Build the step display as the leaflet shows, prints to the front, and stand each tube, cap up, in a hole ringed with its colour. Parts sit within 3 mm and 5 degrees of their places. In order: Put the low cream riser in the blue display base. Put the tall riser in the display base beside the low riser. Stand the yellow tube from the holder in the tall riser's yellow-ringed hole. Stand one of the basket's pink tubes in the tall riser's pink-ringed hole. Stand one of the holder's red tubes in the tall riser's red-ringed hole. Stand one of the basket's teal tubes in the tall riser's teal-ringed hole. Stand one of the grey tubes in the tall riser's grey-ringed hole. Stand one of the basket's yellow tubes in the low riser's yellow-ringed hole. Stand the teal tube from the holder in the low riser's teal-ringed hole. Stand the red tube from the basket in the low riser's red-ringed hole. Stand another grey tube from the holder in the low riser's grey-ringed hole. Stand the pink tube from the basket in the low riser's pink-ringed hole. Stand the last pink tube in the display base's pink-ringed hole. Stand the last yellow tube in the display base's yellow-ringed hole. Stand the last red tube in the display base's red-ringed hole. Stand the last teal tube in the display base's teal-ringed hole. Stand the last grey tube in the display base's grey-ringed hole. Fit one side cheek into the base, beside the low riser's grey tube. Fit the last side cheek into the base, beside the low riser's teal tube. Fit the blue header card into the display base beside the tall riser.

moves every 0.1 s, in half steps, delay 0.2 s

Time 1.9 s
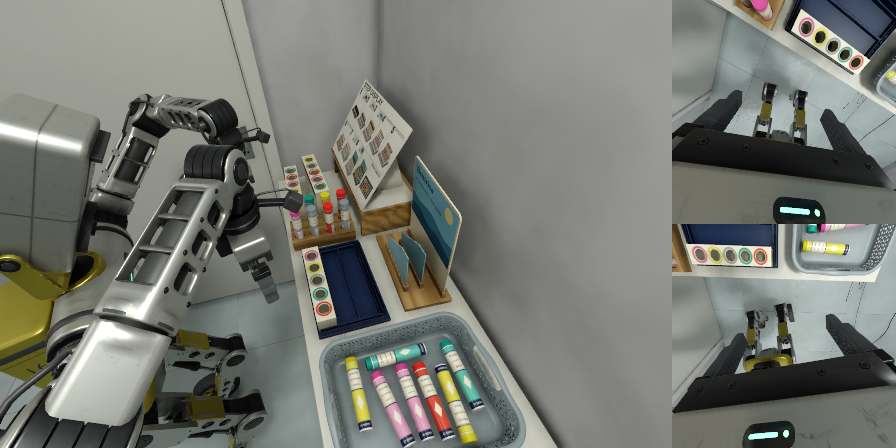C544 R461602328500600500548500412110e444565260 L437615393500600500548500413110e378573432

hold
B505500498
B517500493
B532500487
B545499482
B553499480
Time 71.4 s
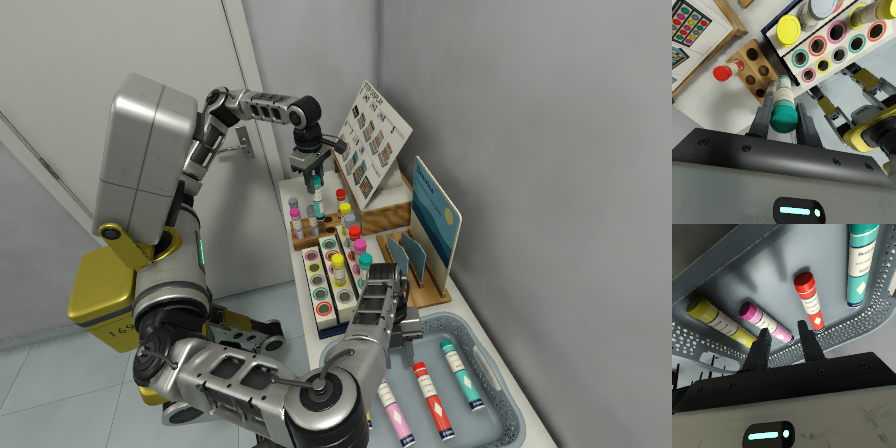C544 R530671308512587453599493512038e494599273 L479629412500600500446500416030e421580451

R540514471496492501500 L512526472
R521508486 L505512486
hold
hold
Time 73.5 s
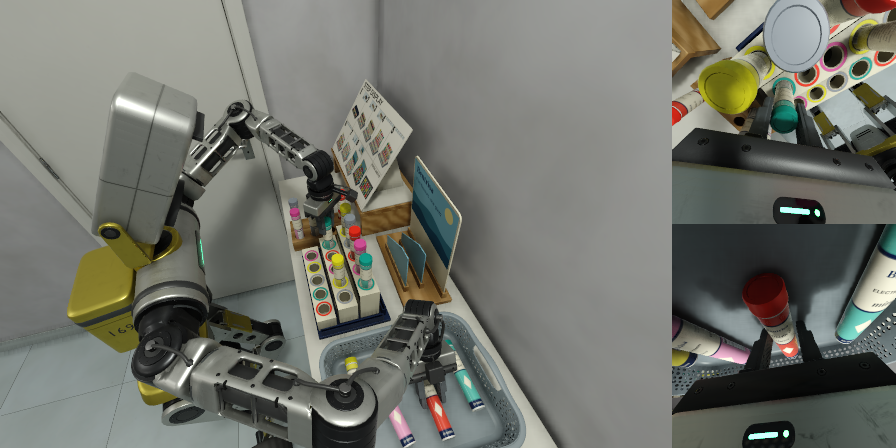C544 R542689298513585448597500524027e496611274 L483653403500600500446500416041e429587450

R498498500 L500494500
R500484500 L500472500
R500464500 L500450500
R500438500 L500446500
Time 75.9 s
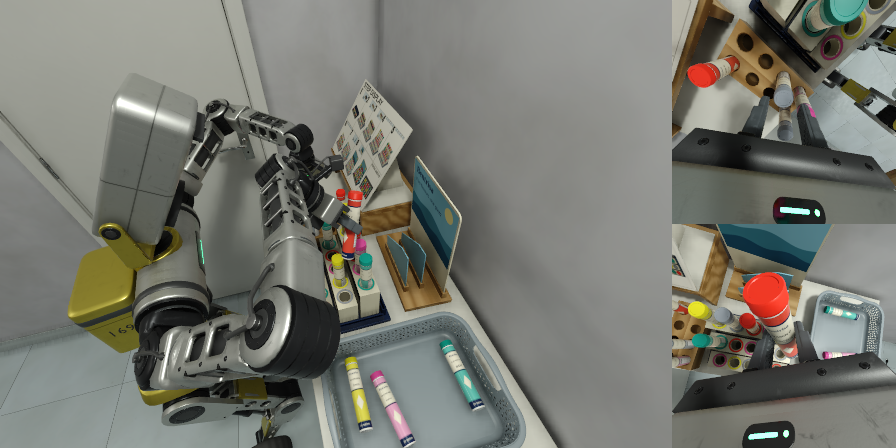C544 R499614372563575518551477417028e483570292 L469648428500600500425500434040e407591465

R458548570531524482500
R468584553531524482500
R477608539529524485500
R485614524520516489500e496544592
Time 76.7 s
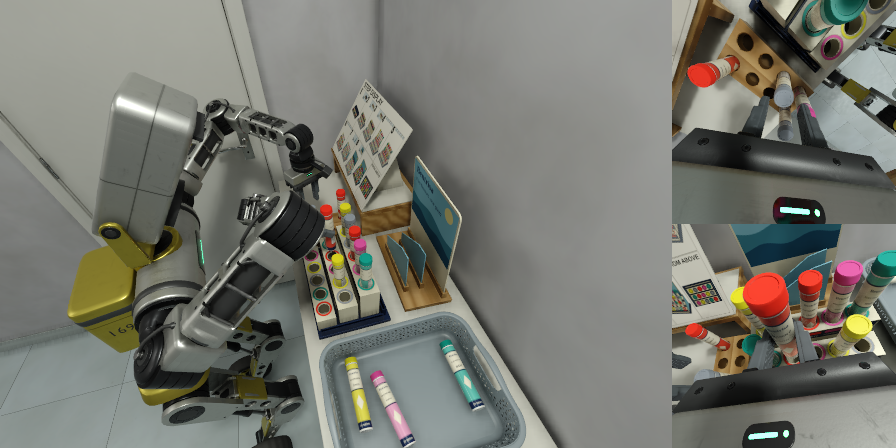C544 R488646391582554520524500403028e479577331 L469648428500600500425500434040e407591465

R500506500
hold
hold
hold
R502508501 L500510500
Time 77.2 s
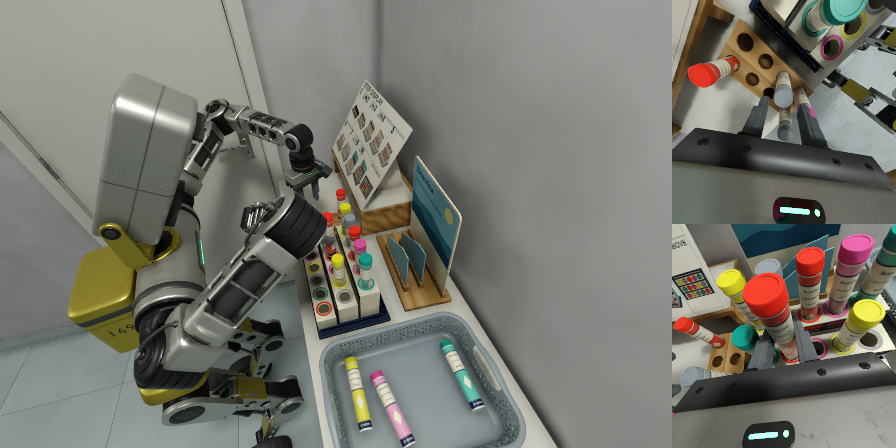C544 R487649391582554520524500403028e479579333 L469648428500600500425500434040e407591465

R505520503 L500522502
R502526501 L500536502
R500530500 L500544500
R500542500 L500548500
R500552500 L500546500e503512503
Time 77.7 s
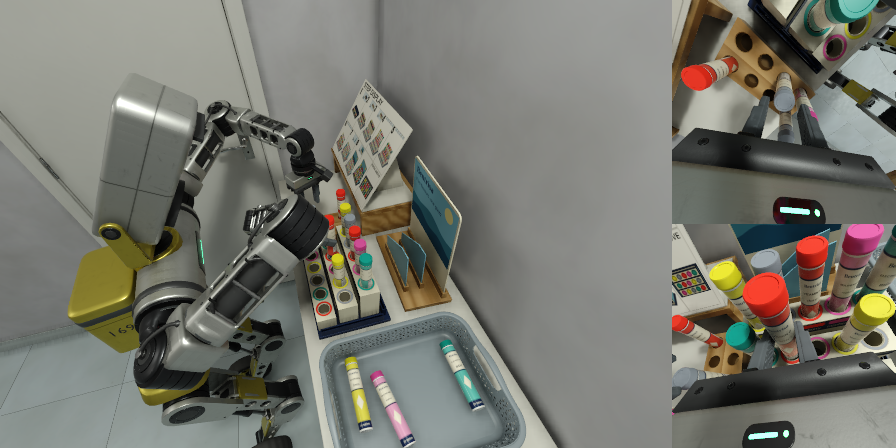C544 R488653392582554520524500403028e480582335 L469653428500600500425500434040e408594466

R500546500 L500534500e502506501
R500532500 L500522500
R500516500 L500512500
hold
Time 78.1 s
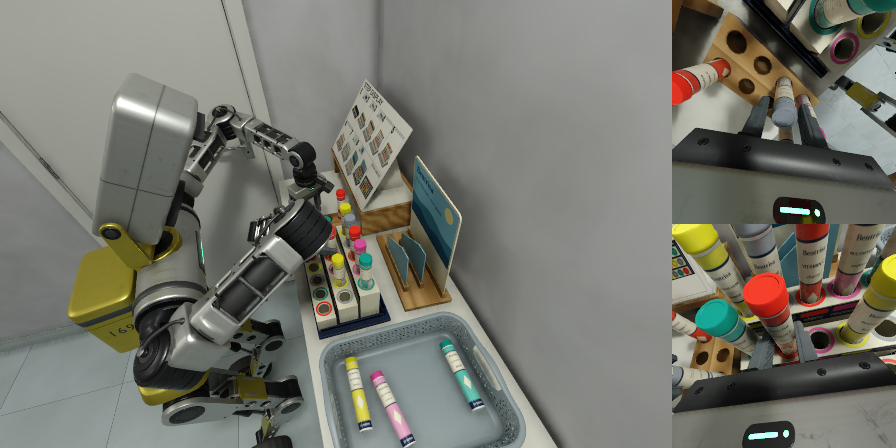C544 R488663392582554520524500403028e480588339 L469662428500600500425500434040e409596466

hold
R500502500500500500510 L500500500500500500460
hold
hold
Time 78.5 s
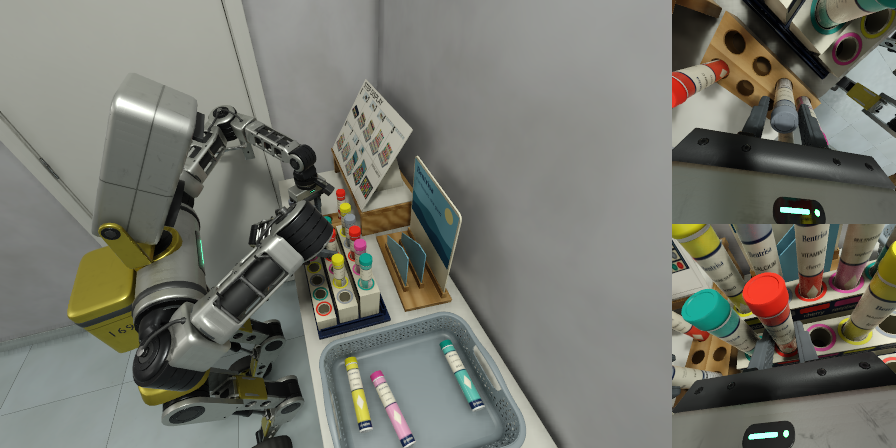C544 R488664392582554520524500403028e480588339 L469663428500600500425500434040e409597466

hold
R496496499 L500496500
R480484495e490486502 L500484500
R460472489e484478504 L500466500
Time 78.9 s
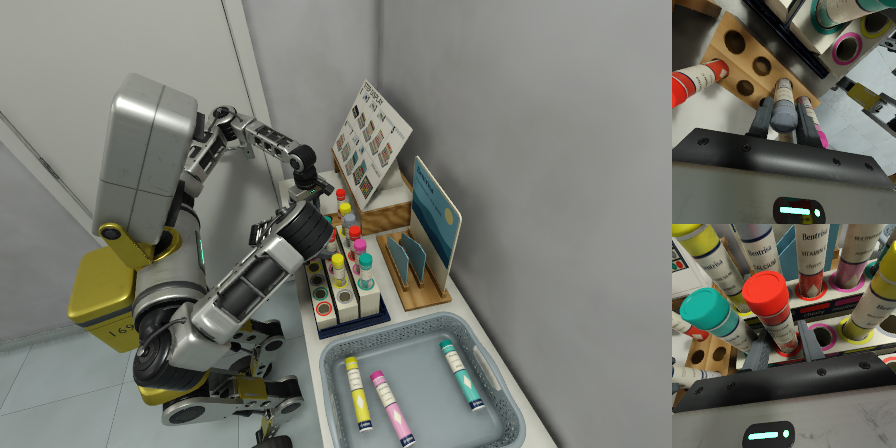C544 R488664392582554520524500403038e480588339 L469663428500600500425500434030e409597466

R457470486e486480503 L500440500
R463474482499498502500e491482498 L500416500
R470476462489494507500 L502392491500498500500
R478478437478486512500 L504378483500494500500
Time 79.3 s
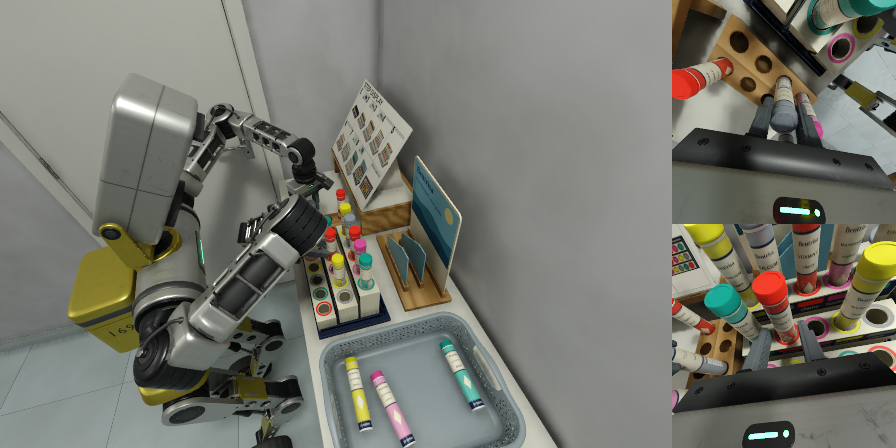C544 R480659389581554520524500403038e478584340 L469653428500600500425500434030e407592465

R496486410458472521500 L506374466500492500500e512442466
R512494392440460533500 L510380448500492500500e520438456
R521502386435454539500 L515398428502492500500e532442447
R527506386437452538500 L517420411502492500500e541448440
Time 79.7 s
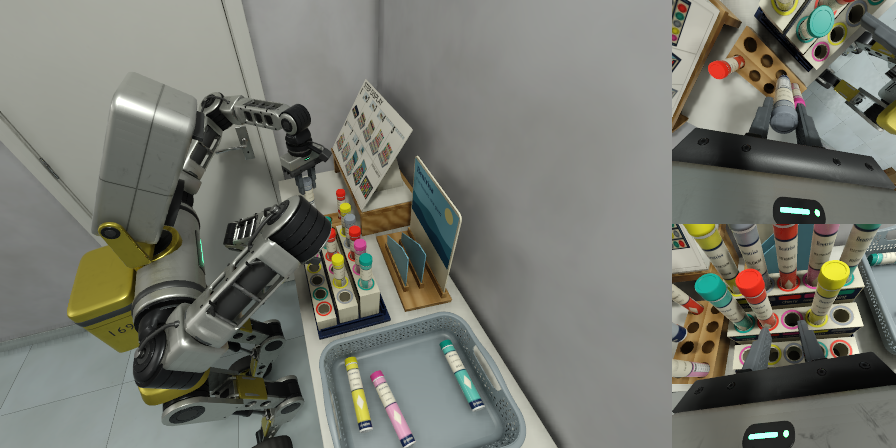C544 R477655374571568518540482410038e485577319 L470627423500600499428500431031e409580459

R535512384439452538500 L518444397500492500500e547454433
R539516381441450537500 L521462386498492500500e550462426
R546522379443446537500 L523480377500492500500e554470419
R555526379443444535500 L523494371500492500500e554476412
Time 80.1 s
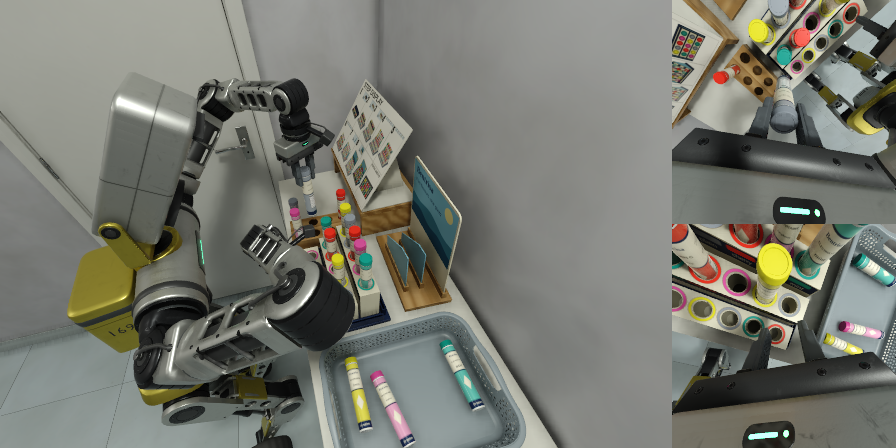C544 R483657349544590501576464445038e489580285 L473611403500600500432500427030e419570444

R565532381444444530500 L527506370500492500500e555484406
R573536387445444528500 L530514371498492499500e552492403
R580540391443444529500e506550468 L535526382498492499500e549504405
R586542396443444529500e513550484 L537536400500492500500e544516413
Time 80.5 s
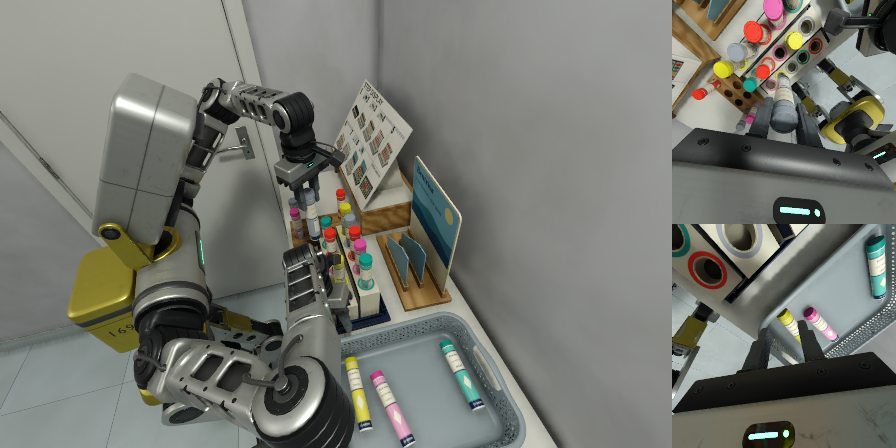C544 R496663323524594477597474496038e487589266 L479610374500600501437500423030e431566423

R582540407455456519500e506540484 L541550434500494500500e540526437
R575536420471474509500e497542472 L542562469500496498500e533532467
R555528439486488503500e494542468 L540576494e529536491
R535520460e493534473 L541586506498498500500e529540501
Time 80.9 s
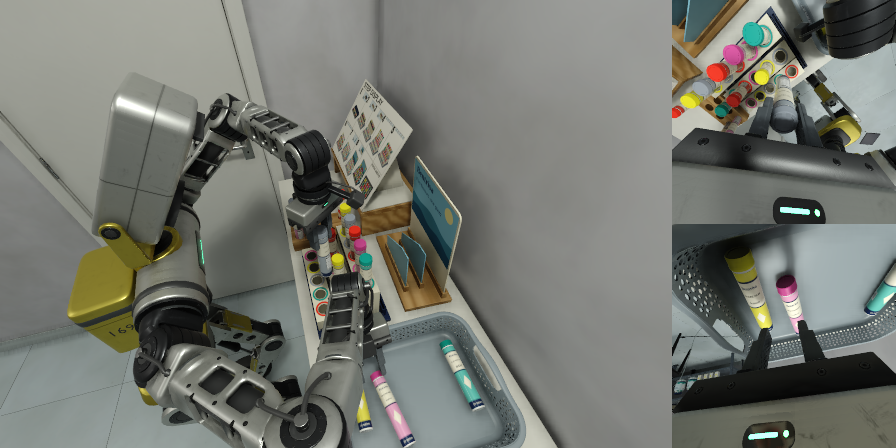C544 R512671302520586453594498535038e488599261 L487619355499600501441500420030e440571408

R520510481e497524486 L529574509
R508504492e499510496 L514550507
L505526503501500498500
hold
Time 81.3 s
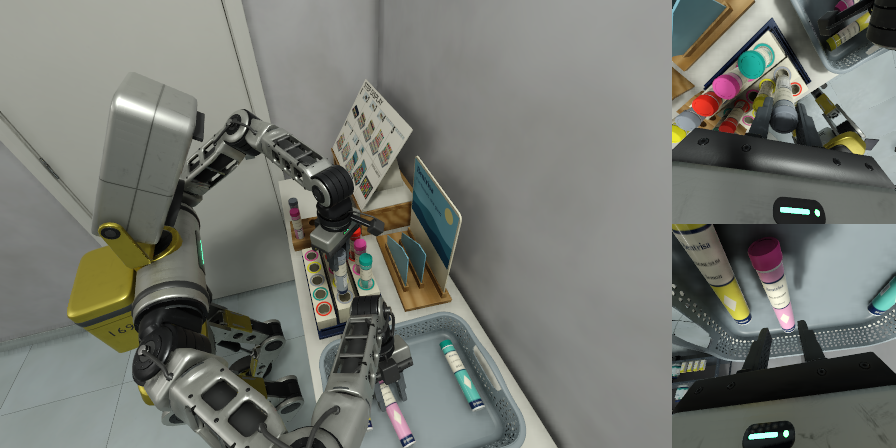C544 R519675294520585451592500538038e487604257 L494636356499600500442499419030e445578409

hold
hold
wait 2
R500508502500500500496 L500510500
R500520502 L498520499498500500500
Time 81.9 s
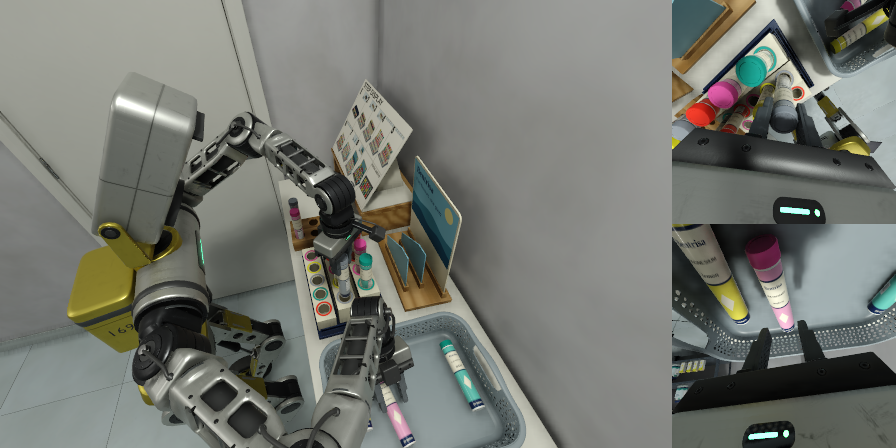C544 R519675294520585451592500538038e487604257 L494638356500600500442500419030e445578409

R500534500 L498526500
R500542500 L500530500
R500544500e507530504 L500542500
R500540500e504530501 L500554500
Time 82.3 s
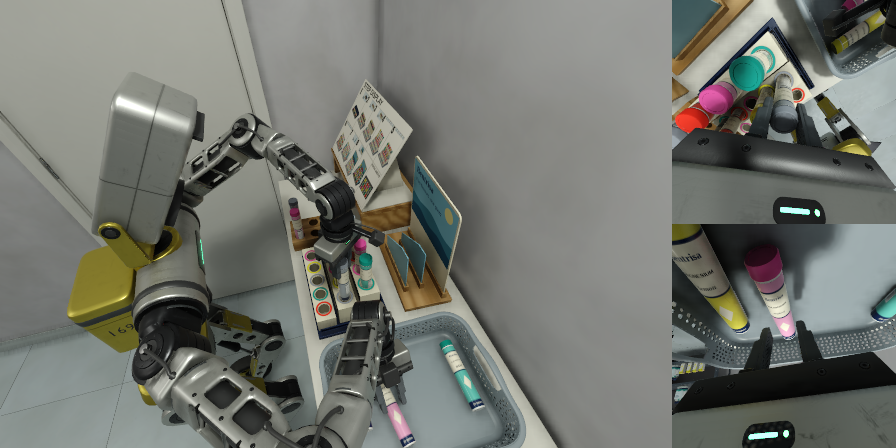C544 R519682294520585451592500538034e488606259 L494643356500600499442499419030e446581410

R500530498 L500546500
R500520500 L500530500
L500514500
Le501494496
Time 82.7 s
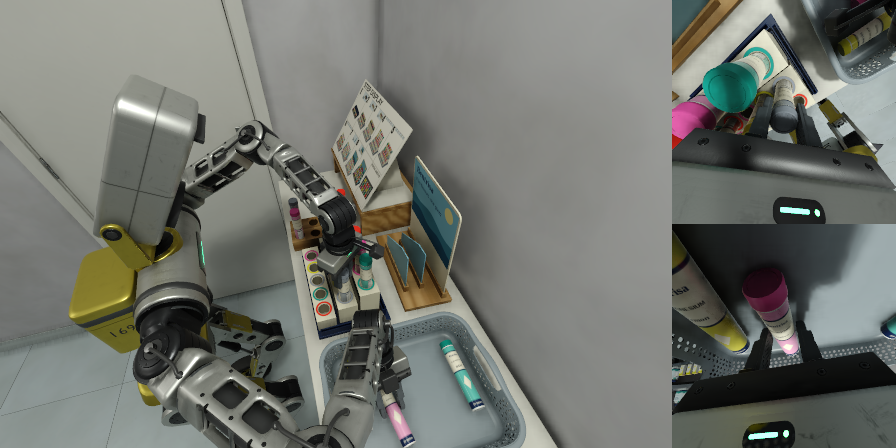C544 R519689294520585451592500538034e489611259 L494653356500600499442499419030e448585410

hold
hold
R500502500500500500466 L500502500500500500510
hold
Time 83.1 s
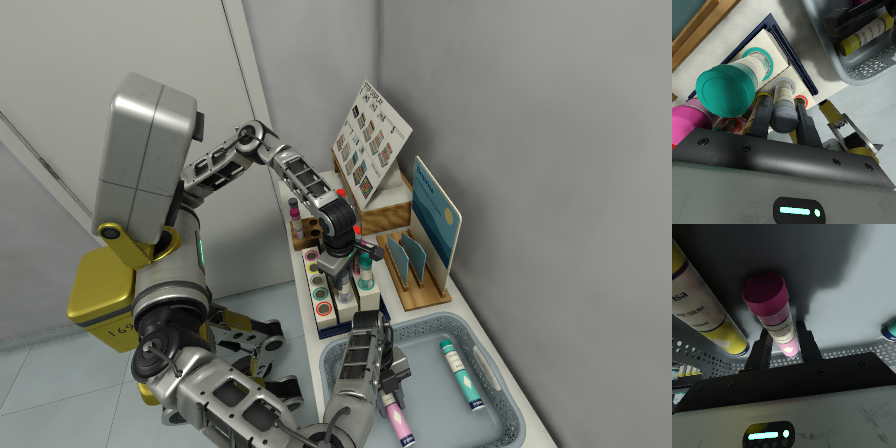C544 R519689294520585451592500538034e489611259 L494653356500600499442499419030e448584410

R500500500
hold
R500498500 L500494500
R500486500 L500472500
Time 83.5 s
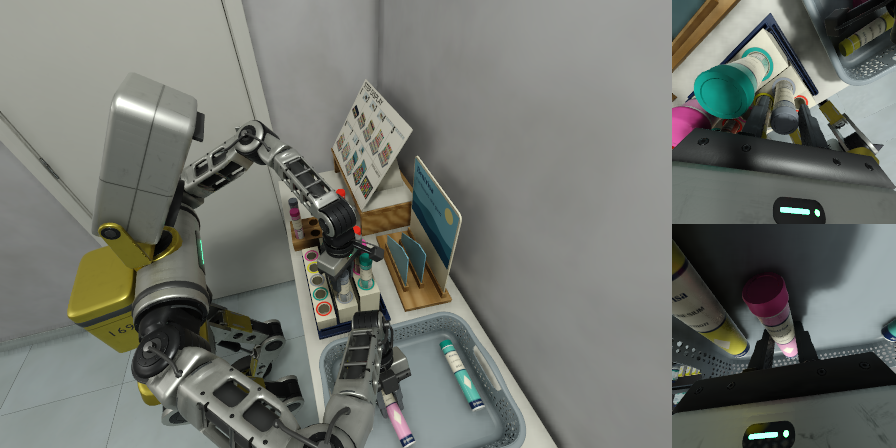C544 R519689294520585451592500538028e489611259 L494654356500600499442499419040e448584410

R500468500 L500450500
R499442502 L500444500
R498418507503502497500 L499448502
R492398518515514492500 L495444512500502500500
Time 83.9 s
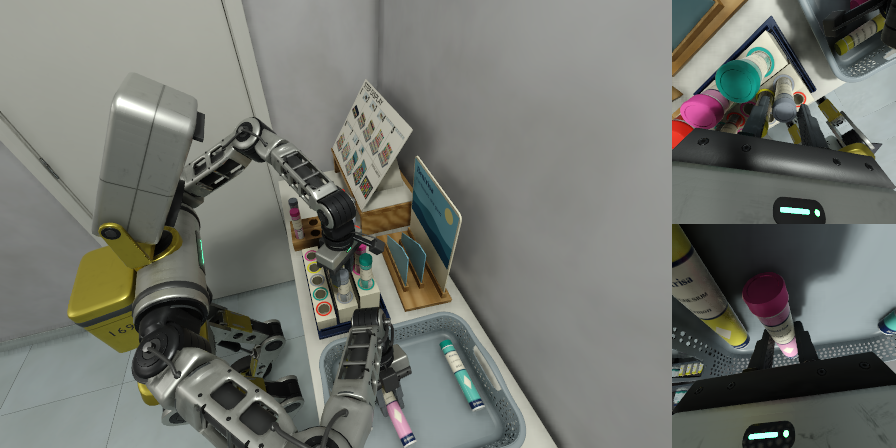C544 R519682295521585451592500538028e488608258 L494645356500600499442499419040e447581410

R482388535530526486500 L487438522500506500500e477470516
R472390554542536479500 L474448546500510500500e469468541
R464398571548542478500 L461466567500516500500e464474569
R456412589552544477500 L450488591500522500500e457486593
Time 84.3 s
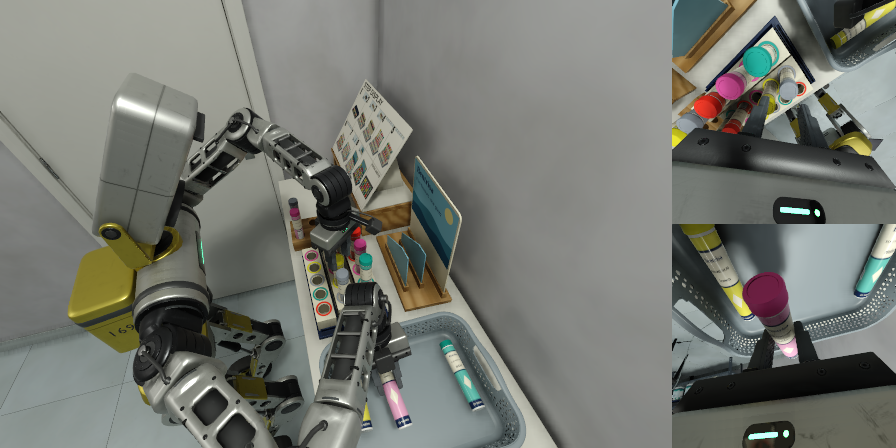C544 R515659302523591466597483520028e483603252 L491633361500600499438500421040e442576415

R451424601551544475500 L442506605500526500500e448498606
R446436608551544475500 L439522610500526502500e442510607
R445446612554544476500 L440530608500526502500e438518600
R444454615554544476500e516448556 L440534606502526500500e433526595
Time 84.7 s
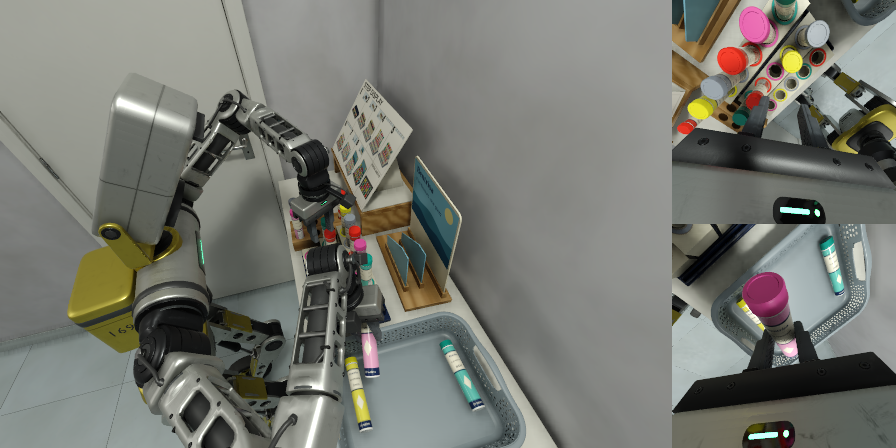C544 R505642323534594493591465478028e483595255 L479633383500600499425500434040e431575437

R443460617554542476500e517440576 L440536606502528500500e425534589
R441462618553542474500 L440536608500528502500e419538582
R443464617554544476500 L442536605500524502500e415542573
R446468616552542477500 L447534594500518502500e420542559
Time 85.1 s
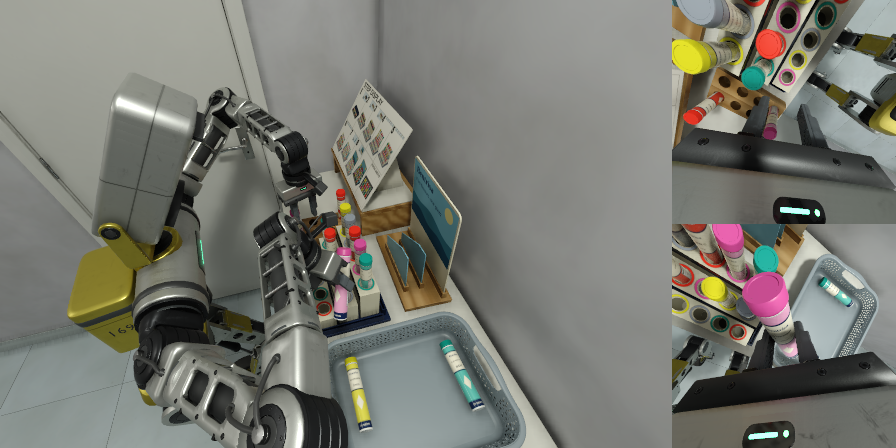C544 R493632347553584514570466437028e486583271 L467640406501600499413500451040e414582457

R452476613550540477500 L456530579500510500500
R466494597545534481500 L468522555502504500500
R484512576537528483500 L481514532
R508536548530524486500 L493506512
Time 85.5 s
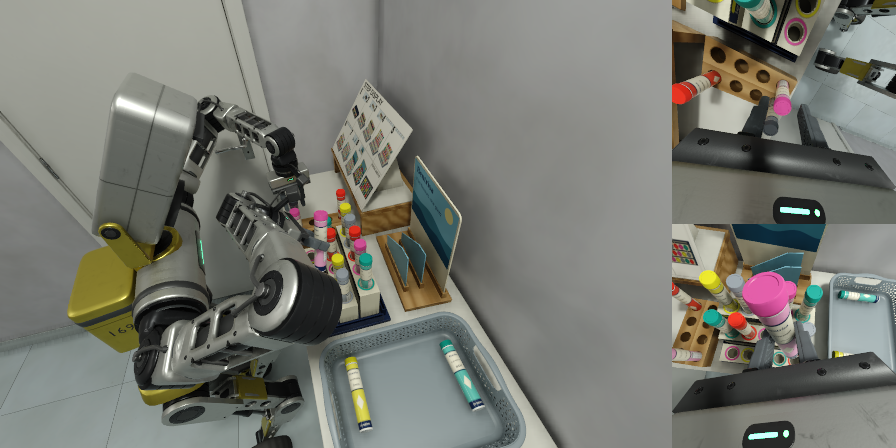C544 R483627371571566523543484411028e484571302 L457647424501600499409500459040e399590467

R523556527524520490500 L499502504500500502500
R534572514517514494500
R535578510511508495500e517540535
R524564504
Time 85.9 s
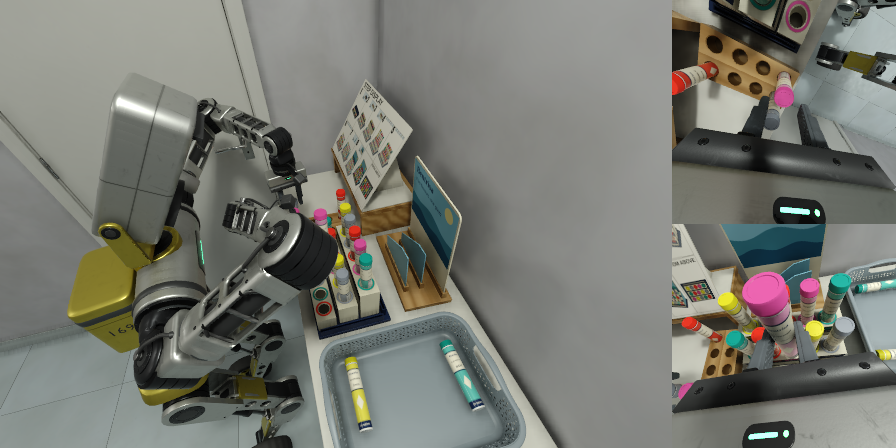C544 R487639379580555522528498404028e485576317 L456648425500600500409500459040e398591468

R511542501
R504520499
hold
hold
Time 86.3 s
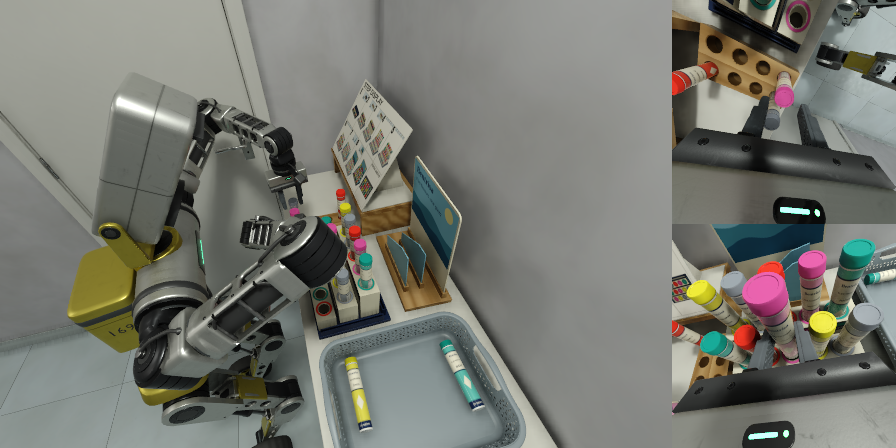C544 R490649380581554523527500404028e487581321 L456648425500600500409500459040e398591468

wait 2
R500510502 L500510500
R502522501 L498522500
R502528501 L498536500
R500530500 L500544500
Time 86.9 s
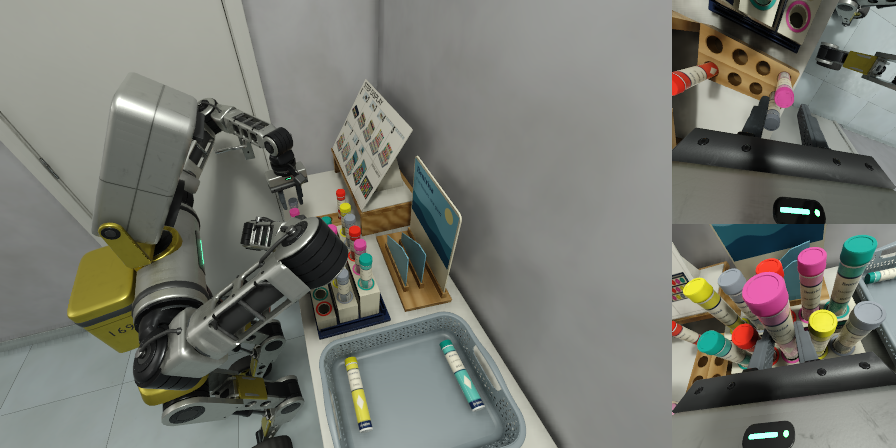C544 R490650380581554523527500404028e487583322 L456649425500600500409500459040e398592468

R500542500e501522522 L500548500
R500552500e499530529 L500546500
R500546500 L500534502
R500532498500500500500 L500522500
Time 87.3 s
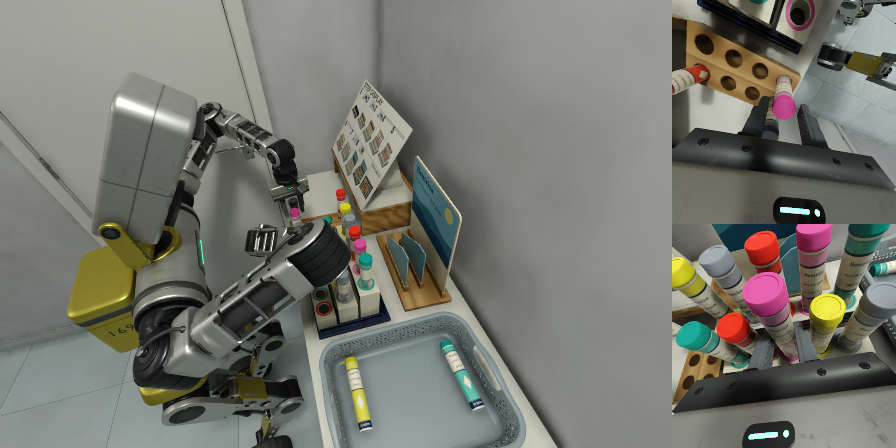C544 R491658380581554523527500404028e488588327 L456659425500600500409500459040e399596469

R500514498 L500510500
hold
R500502500 L500500500
hold
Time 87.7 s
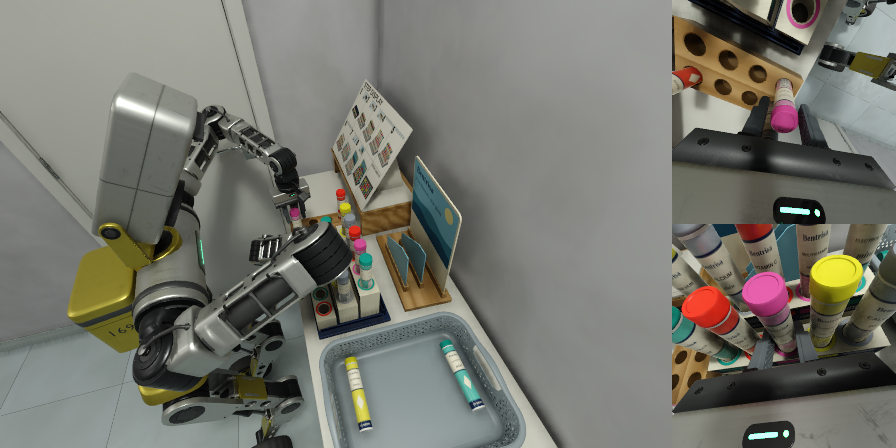C544 R491664380581554523527500404028e488591328 L456663425500600500409500459040e400597470

R500502500500500500510 L500500500500500500460
hold
hold
R500500500
R496498499
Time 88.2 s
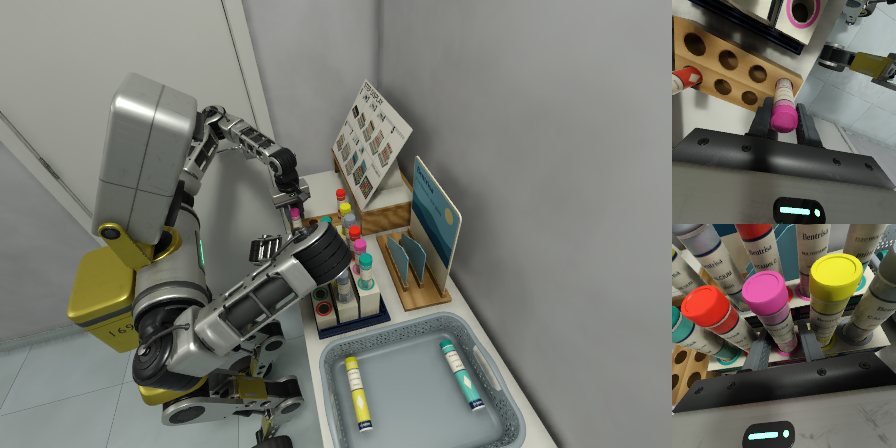C544 R491664380581554523527500404038e488591329 L456663425500600500409500459031e400597470

R478486495 L500496500
R462472489 L500490500e499488496
R457468486 L500478500
R462472481494498501500 L500470500
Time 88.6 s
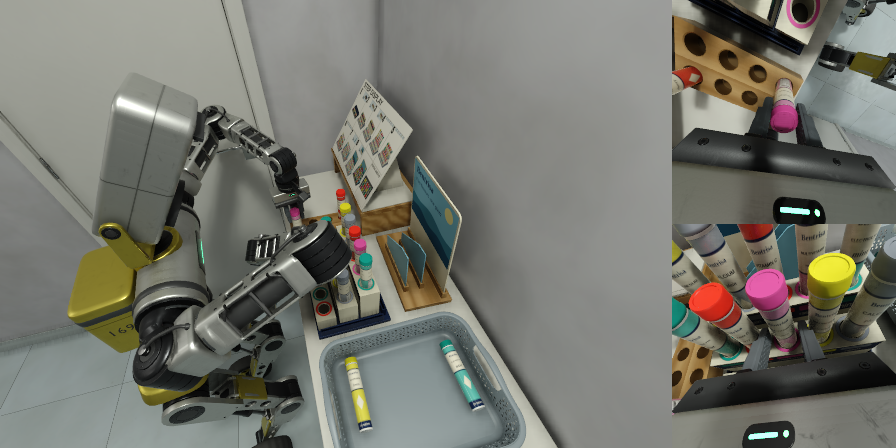C544 R486661379581554523527500404038e487590329 L456662426500600500409500459031e399596469

R469476466480492511500e500470473 L500462500500494500500
R476480446464484521500e511460436 L502458500500488500500
R490490426447472534500 L501462496500484500500
R503498413434464543500 L502468493500484500500
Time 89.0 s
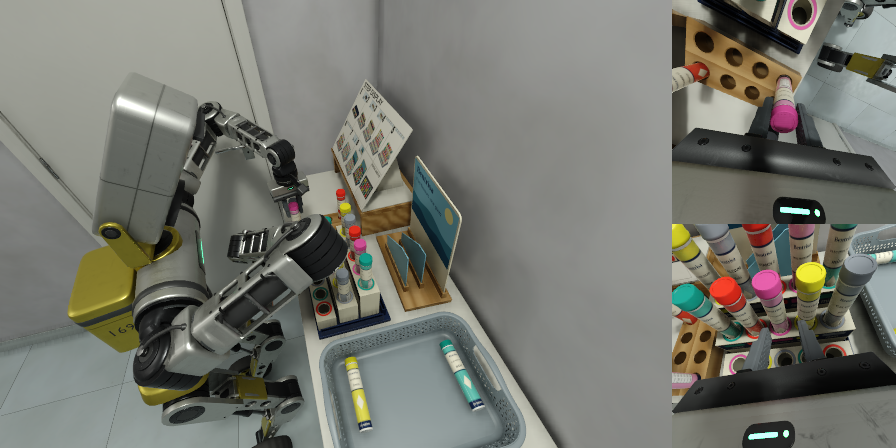C544 R479656371575563519534489406038e487584323 L456654426500600500411500455031e398593469

R511504404432458548500 L509474485500484500500
R516510397432454550500 L512476474500482500500
R522516389434452549500 L519480462500476500500
R527520384437450546500 L523484451500470500500
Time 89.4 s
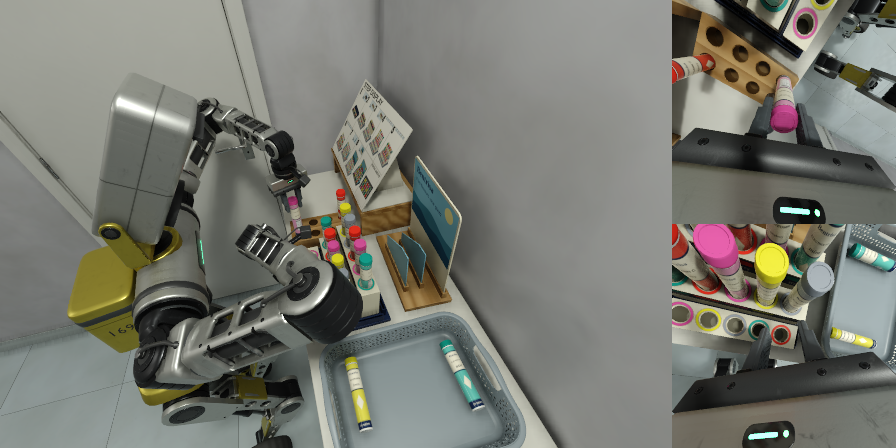C544 R481656351545589499567465434038e492583293 L457648422500600500417500444031e400590467

R531530385437448545500 L527488442500468500500e551466465
R538536388435446545500 L530490437500466500500
R545542392434446543500 L529494441500470500500
R551548399438448540500e510532498 L525498451500478500500
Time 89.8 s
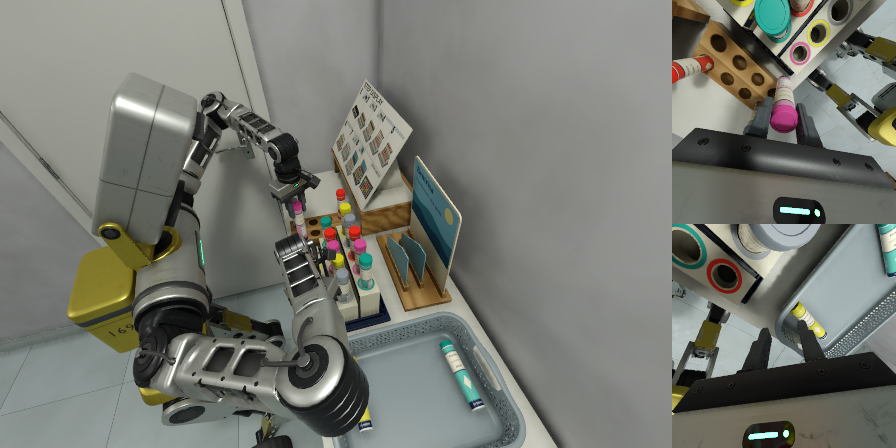C544 R487662326519593468595475482038e492591276 L463645410500600500433500426031e411583460

R552548409450458531500e507526496 L519502460
R548544420466472519500 L515506469
R535534442481486507500 L509506479
R522522464 L505504488
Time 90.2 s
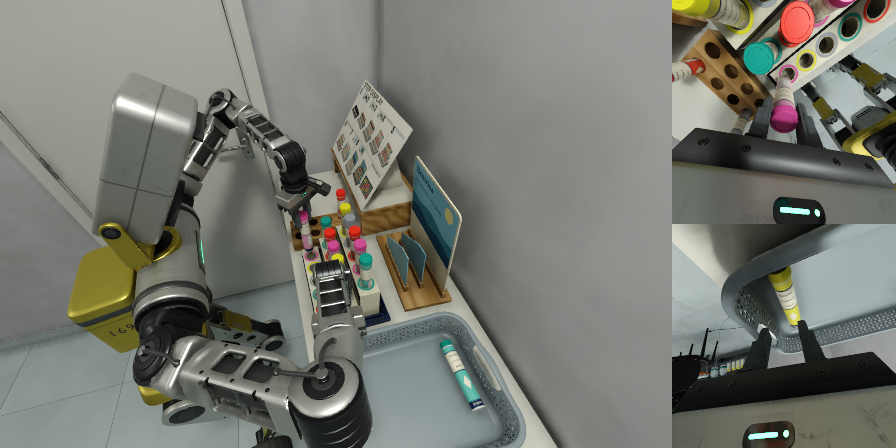C544 R497672306511580441598499518038e493598273 L467646401500600500441500419031e419581453

R511510485 L501502496
R505504495 L500502498500498500500
R502500500500500500500 L500500500
R500500500
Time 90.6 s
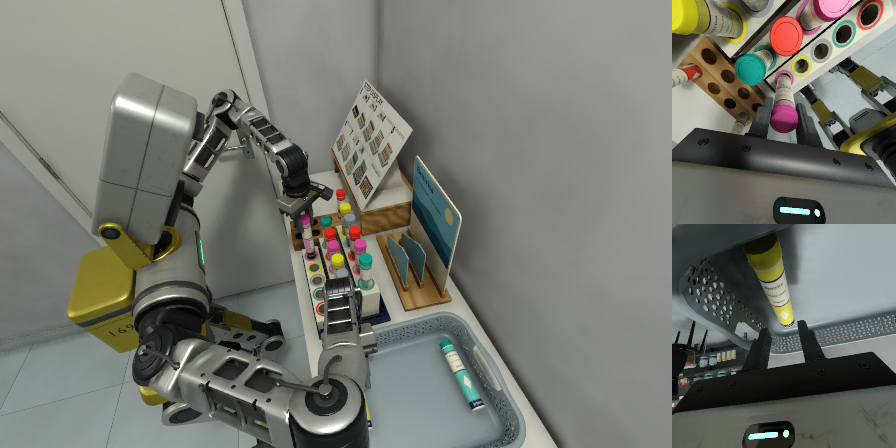C544 R500675302512578439598500520038e493600271 L468647399500600500441500419031e420581452

hold
hold
R500508500500500500496 L500510500
R500520500 L500522500
R502532501 L500528500
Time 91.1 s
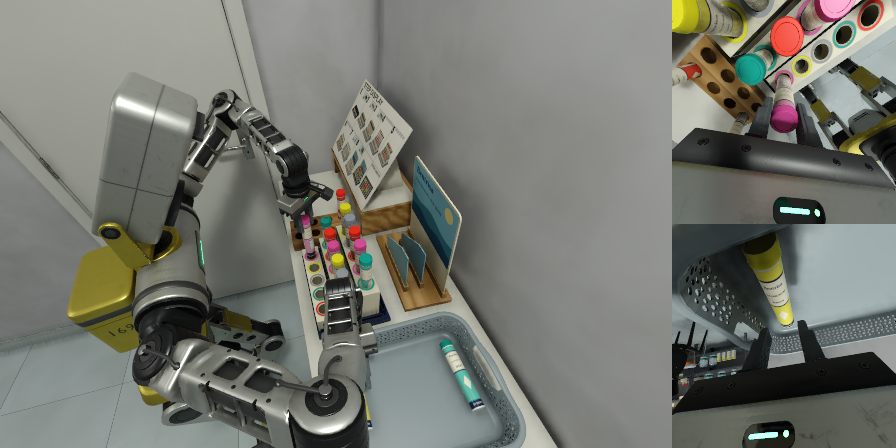C544 R500676302512578439598500520035e493600271 L468647399500600500441500419031e421581452

R502540501 L500528500e504506501
R500544500 L500542500e508510500
R500542498 L500552500e513518501
R500532500 L500546500e511518503
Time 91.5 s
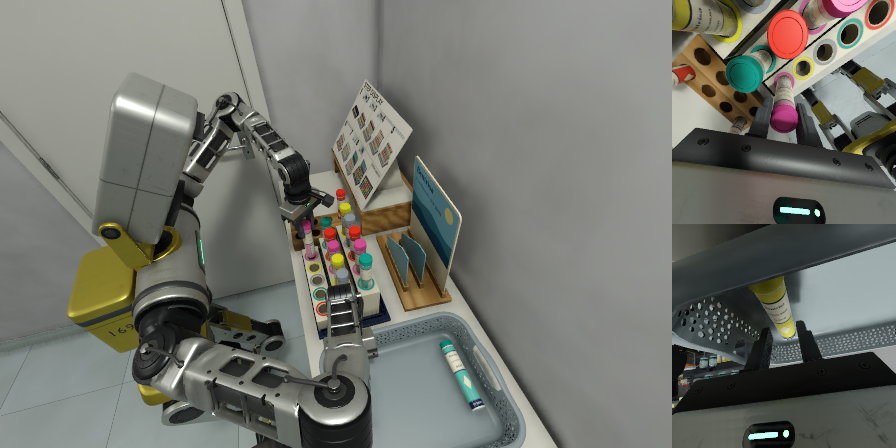C544 R500684302512578439598500520034e495604273 L468655399500600500441500419031e422583453

R500520500 L500530500e507512502
R500508500 L500514500e502504501
hold
hold
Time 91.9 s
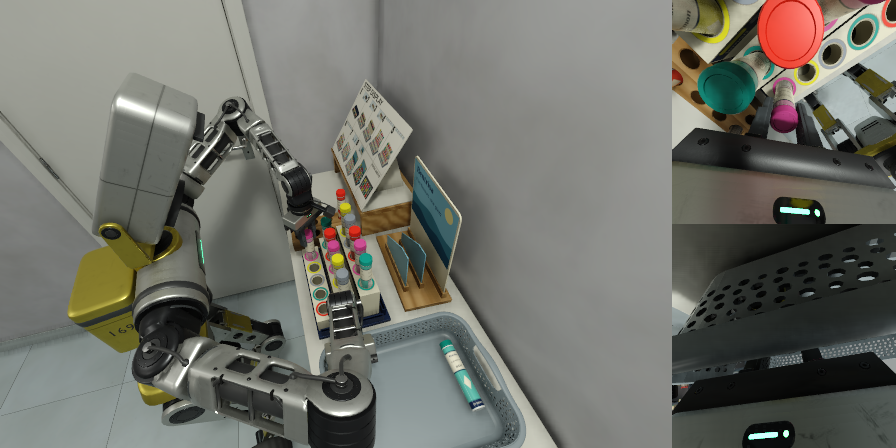C544 R500689302512578439598500520034e496607275 L468662399500600500441500419031e424586453

hold
R500500500500500500466 L500504500500500500510
L500504500500500500509
hold
hold
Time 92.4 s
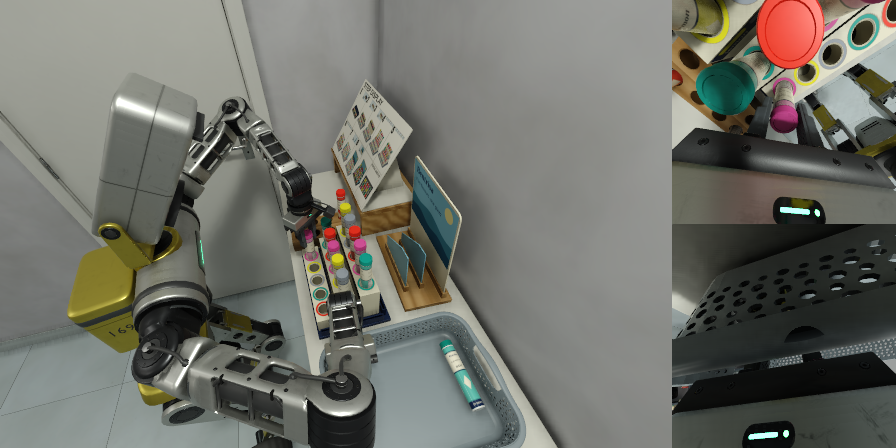C544 R501689302512578439598500520028e496607275 L468662399500600500441500419041e424586453

R500492500 L500484500
R500478500 L500460500
R498456500 L500448500
R499434502502500500500e486460485 L500452500
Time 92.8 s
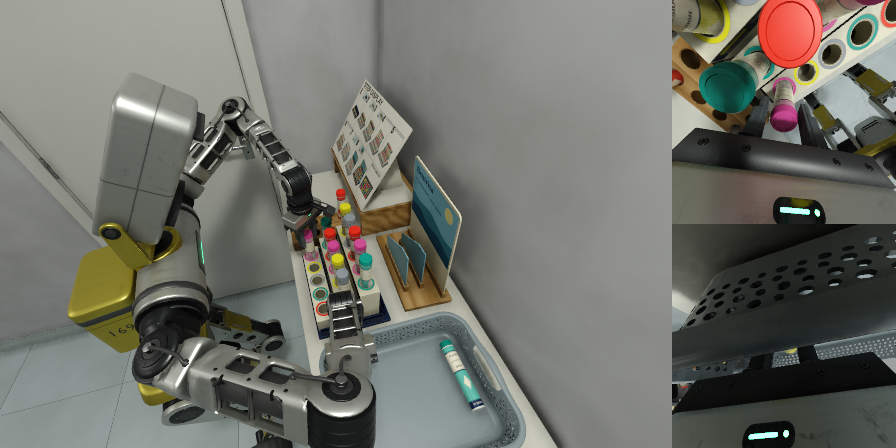C544 R501687302512578439598500520028e495606274 L468658399500600500441500419040e423585453

R494414518513508493500e479454474 L501458506
R485400541527524483500e474452469 L506460515
R478400567541536473500 L517466535500492500500
R471410590550544467500 L532478562500484500500
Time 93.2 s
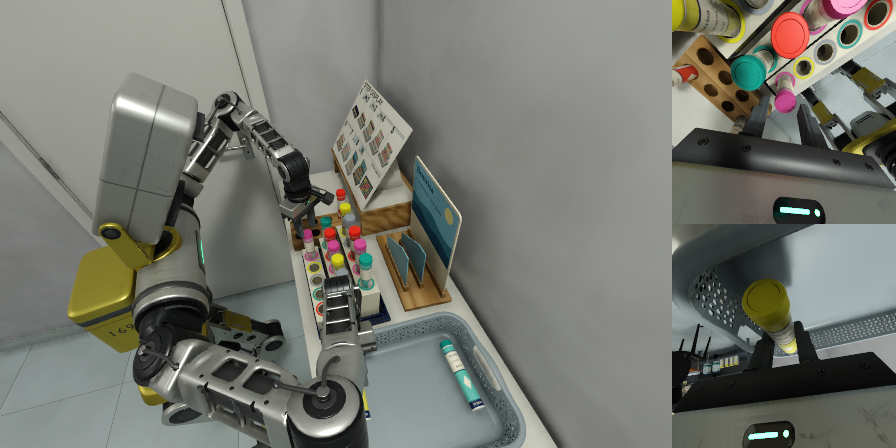C544 R499669306513584447599492511028e491596268 L469648401500600500441500419040e420582453

R464424606555546466500 L546490585500476500500e483508516
R463436616557546465500 L552498600500470500500e487512516
R461446623558548467500 L556500608500468500500e495518514
R459454626558548467500 L557502612500468500500e504520509
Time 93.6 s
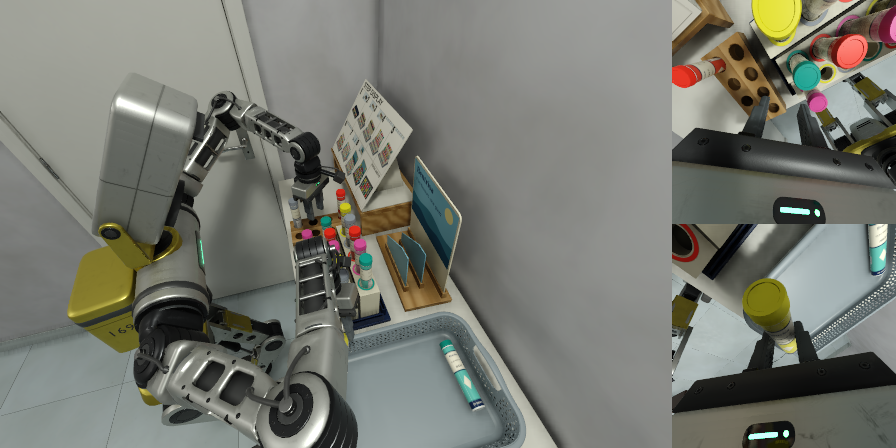C544 R492652328524594477591470471028e488587270 L478645418500600500456500410040e417584456

R460460628557546465500 L553506606500472500500e511518503
R460464629559546465500 L548508593501480498500
R459474632559546465500 L538510571502488500500
R459486632559546465500e460452654 L525510543
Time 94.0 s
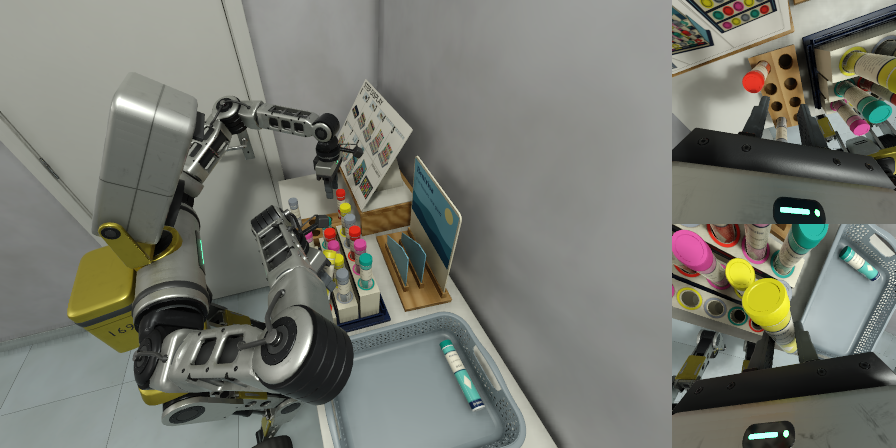C544 R483642355546589504564470429028e487575289 L489646440500600499475499403040e419588458

R462504621556542468500 L514508521
R465526601549538471500 L504504509
R474550577536528479500
R482570554521516486500
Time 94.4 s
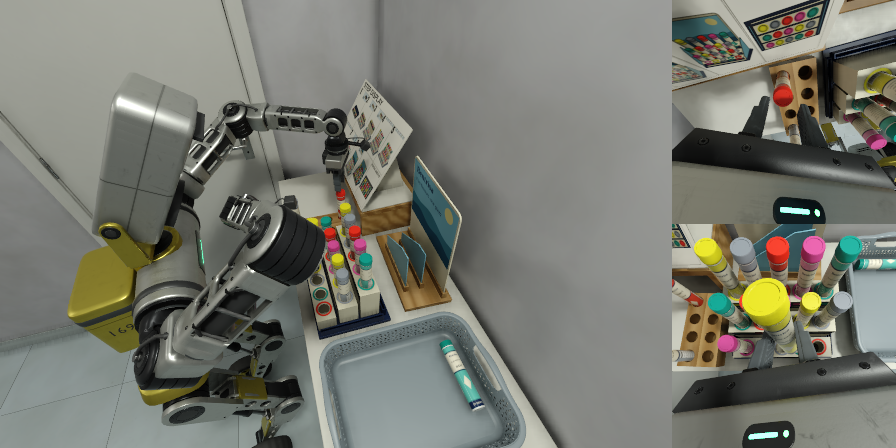C544 R475643380570570517532492406028e477569322 L493648447500600499477499403040e422590457

R491570531511506493500
R495554514
R497532503e495514520
hold
